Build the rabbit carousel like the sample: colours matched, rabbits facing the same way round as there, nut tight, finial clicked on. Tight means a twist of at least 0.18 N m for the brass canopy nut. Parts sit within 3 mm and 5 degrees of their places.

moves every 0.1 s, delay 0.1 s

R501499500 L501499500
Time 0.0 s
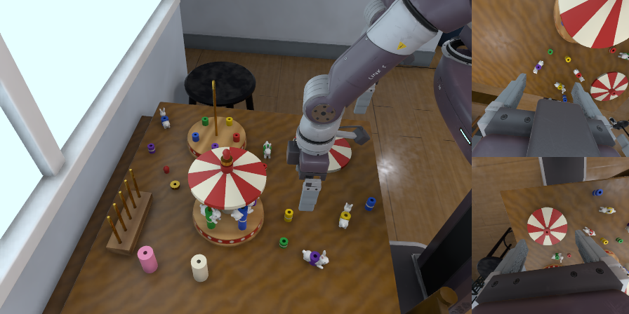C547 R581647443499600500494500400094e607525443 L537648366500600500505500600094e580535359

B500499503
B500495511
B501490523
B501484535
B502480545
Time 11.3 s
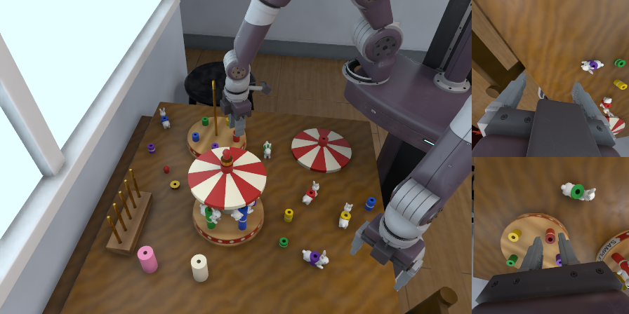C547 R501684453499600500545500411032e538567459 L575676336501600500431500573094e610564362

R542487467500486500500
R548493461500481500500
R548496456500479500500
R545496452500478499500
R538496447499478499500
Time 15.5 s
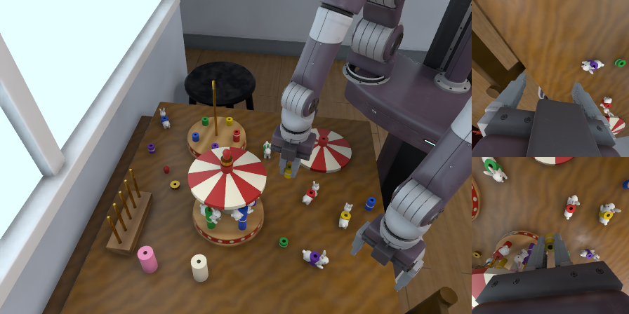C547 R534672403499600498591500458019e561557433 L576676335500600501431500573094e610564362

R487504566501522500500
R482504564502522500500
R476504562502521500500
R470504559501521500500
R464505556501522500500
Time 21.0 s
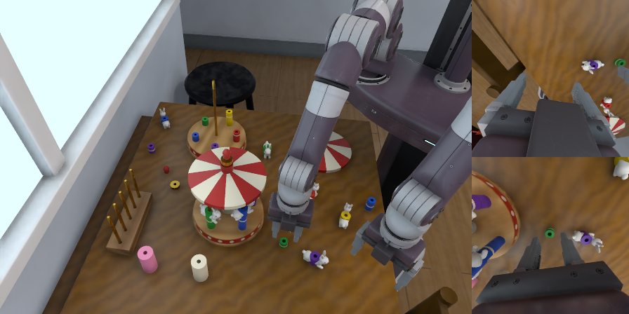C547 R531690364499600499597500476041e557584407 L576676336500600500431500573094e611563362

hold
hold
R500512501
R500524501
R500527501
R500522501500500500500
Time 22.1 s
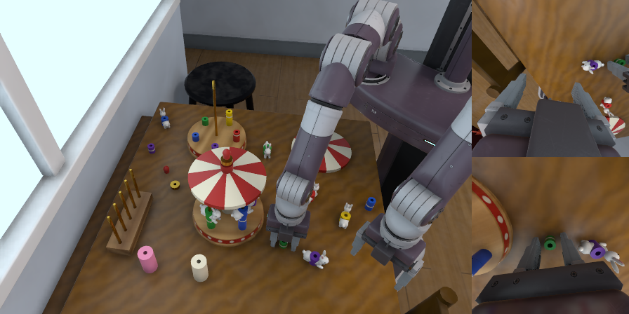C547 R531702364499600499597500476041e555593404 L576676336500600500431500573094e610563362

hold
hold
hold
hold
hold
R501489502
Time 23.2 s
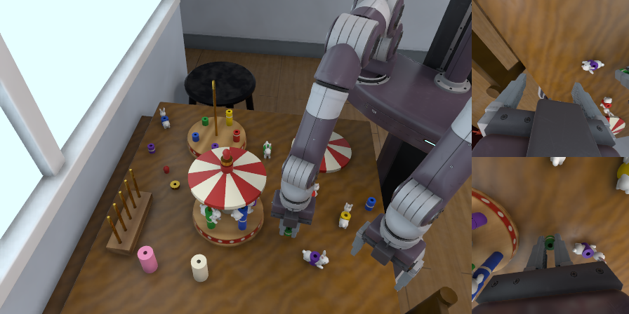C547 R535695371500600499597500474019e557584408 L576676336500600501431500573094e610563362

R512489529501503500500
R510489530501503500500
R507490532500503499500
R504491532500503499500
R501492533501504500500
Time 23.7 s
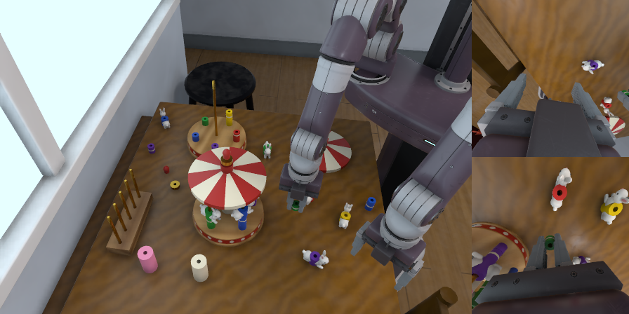C547 R540690387500600499595500469019e560573416 L576676335500600501431500573094e610564362

R497494532501504500500
R493498532501504500500
R490501531501504500500
R489502531500504500500
R488502531500504500500
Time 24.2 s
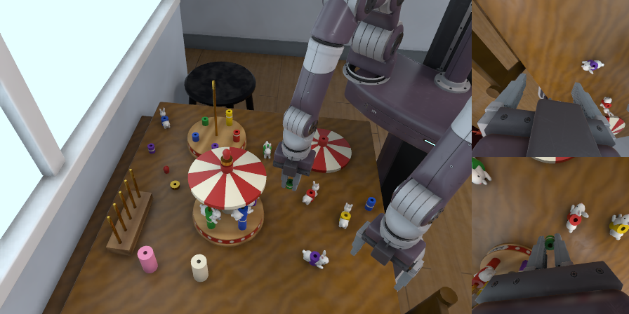C547 R537689403500600499593500462019e557568424 L576676336500600501431500573094e610564362

R485501529500505501500
R482500528501506501500
R479499526501507500500
R478499525501507500500
R477498522500508501500
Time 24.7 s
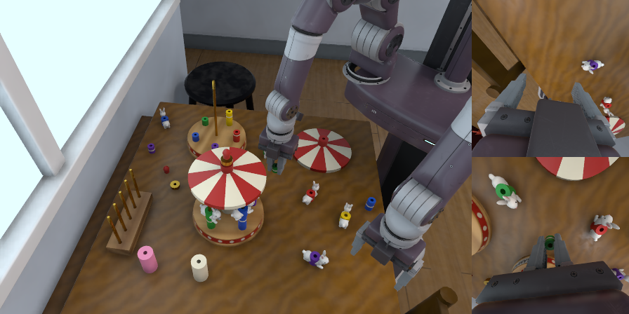C547 R527689418500600499588499453019e550568433 L576676336500600501431500573094e610564362

R475496519500508501500
R473493517501509500500
R472491515501510500500
R470491513500510501500
R471492512500510501500
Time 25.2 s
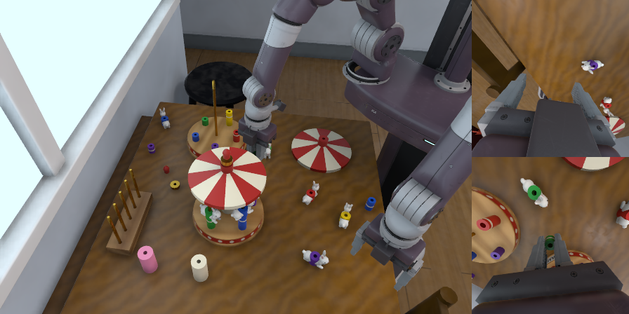C547 R513686427500600499579499439019e543568441 L576676336500600500431500573094e610564362

R471492512500510501500
R471491512501509500500
R471491512501509500500
R471492512500509501500
R471492512500509501500
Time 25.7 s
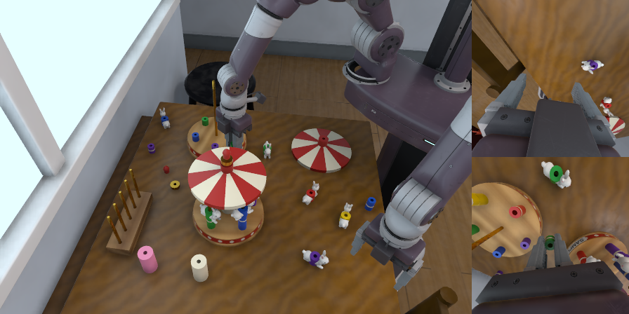C547 R497682434500600500568500426019e537569447 L576676336500600500431500573094e610563362

R472492512500510501500
R472492513500510500500
R472491514500511500500
R473491515501511501500
R475490516501512501500
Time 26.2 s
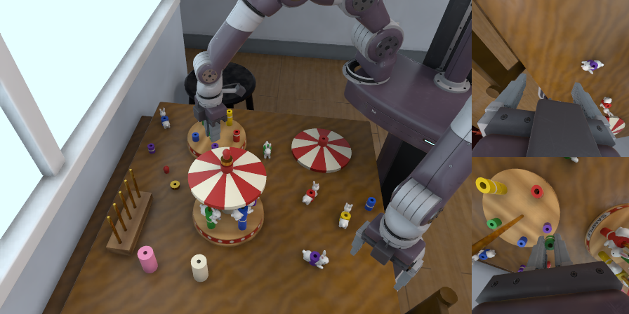C547 R482678441500600499553499415019e531573452 L576676336500600500431500573094e610563362

R479486518500514501500
R485482521500515501500
R489483525500512500500
R492487528500508500500
R493492530500505500500
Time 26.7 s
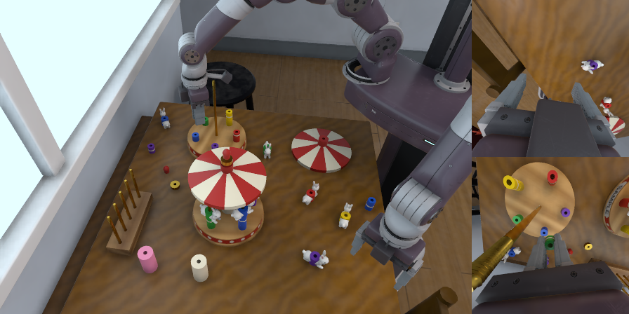C547 R472671452500600499532499405019e529573458 L576676336500600500431500573094e610563362

R494495531501504500500
R496498530501503500500
R499501528
R506509524
R513518519
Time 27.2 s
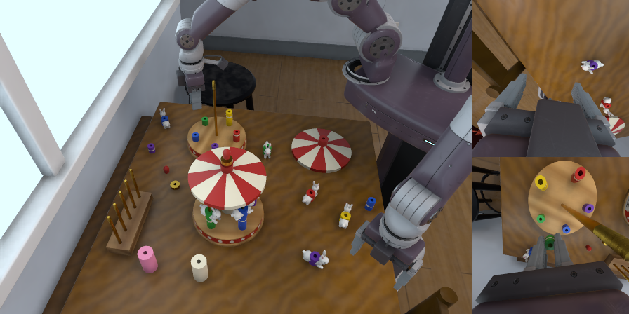C547 R470671468500600500527500404019e527574467 L575676336500600500431500573094e610564362

R514523514500499500500
R511525511
R507526506
R504524502
R502515500
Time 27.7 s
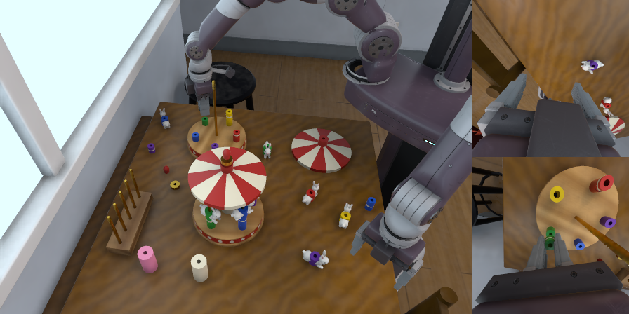C547 R475684474500600500528500404019e526579471 L576676336500600500431500573094e610564362

hold
hold
hold
hold
R501502500500499501500
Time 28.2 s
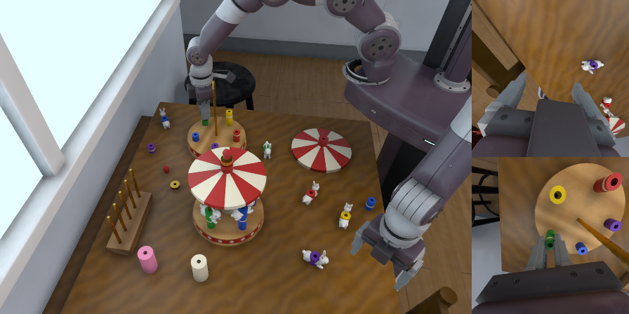C547 R475687474500600500528500404019e525581471 L576676336500600500431500573094e610564362

R501506500
hold
hold
hold
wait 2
R501499499500500500514
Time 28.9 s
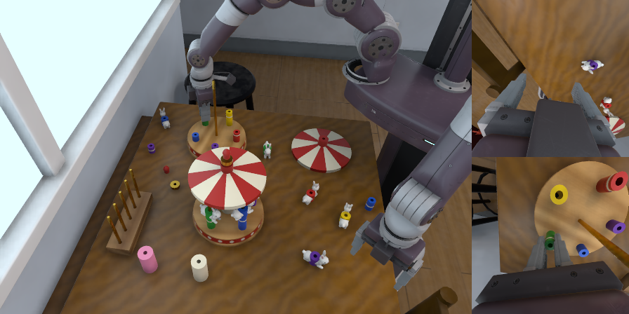C547 R475689474499600500529500404019e524582471 L576676336500600500431500573094e610564362

hold
hold
hold
R502497501
R503488501500499500500
R505478502500497500500
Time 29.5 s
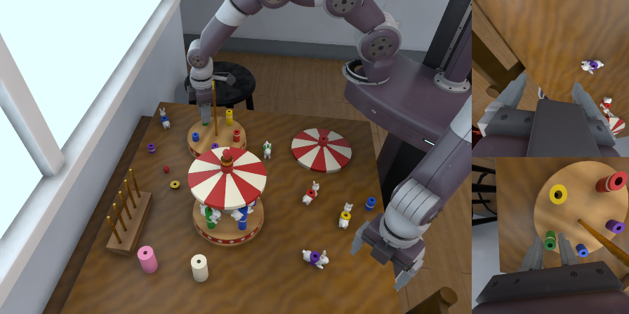C547 R475689474499600500529500404033e524582471 L576676336500600500431500573094e610564362

R508471508500491500500
R513470514500486500500
R520476513500486500500
R527484508500488500508
R536493497500490499500
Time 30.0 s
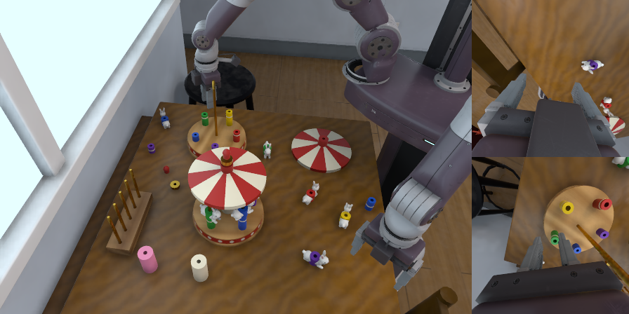C547 R480676478498600500544500410033e531571473 L576676336500600500431500573094e610564362

R542499488500490499500
R543501479500489499500
R540500472500487499500
R537500468500487500500
R536501467500487500500
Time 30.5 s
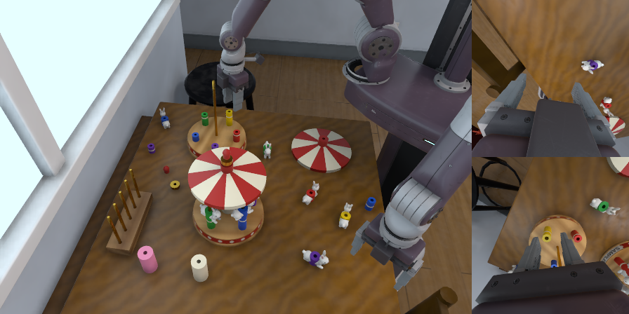C547 R500675471499600500561500421041e541562469 L576676336501600500431500573094e610564362

R536501467500487499500
R536501466500487499500
R535501466499487499500
R535501466499487499500
R535501467499487500500
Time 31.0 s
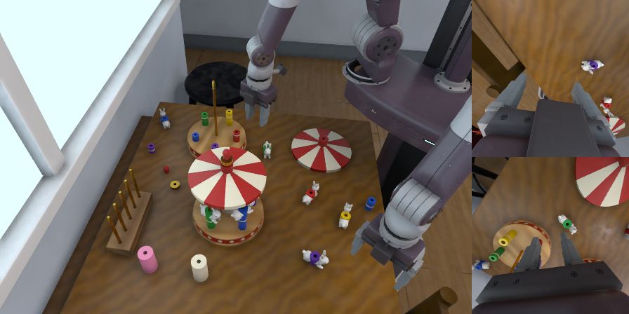C547 R518676453499600500578501438041e550557459 L576676336501600500431500573094e610564362

R535501466500487500500
R535501466500487499500
R535501466499487499500
R536502466499486499500
R535501466499487500500
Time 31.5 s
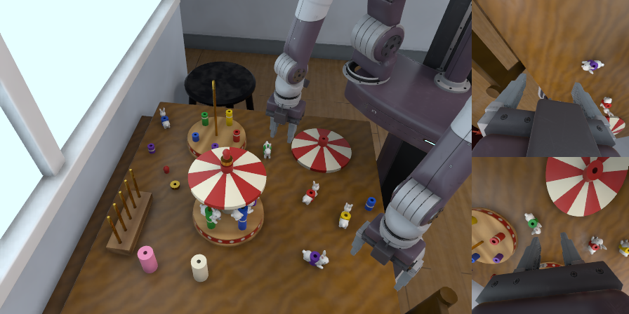C547 R536677435499600501591501458041e558555447 L576676336500600500431500573094e610564362

R535501466499487500500
R535502467499487499500
R538503469499487499500
R539504471499487499500
R540504473499486499500
